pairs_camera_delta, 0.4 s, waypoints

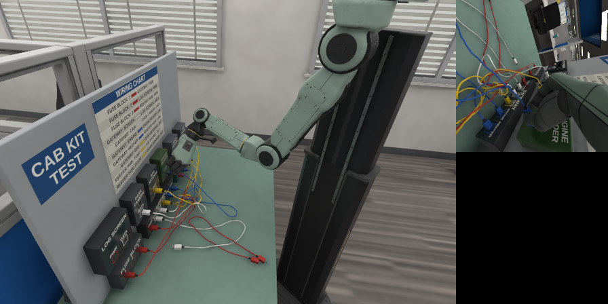R -235 82 1056, -60 64 48, -7 56 -83, 1, tips 22 42 149, 21 71 151, 8 54 75, -14 52 67. Base. Camera 816, 4 -85 -53

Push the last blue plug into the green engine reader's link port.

position x=-10 y=-1 z=+1 rotation rx=+0.0 ry=+0.0 rz=+0.1 grip=-1 thumb thumb_x=+0 thumb_y=+19 thumb_z=-6 index index_x=+4 index_y=-22 index_z=-8 middle middle_x=+0 middle_y=+0 middle_z=+0 ring ring_x=+0 ring_y=+0 ring_z=+0 | base forward=+0 left=+0 turn_left=+0.0
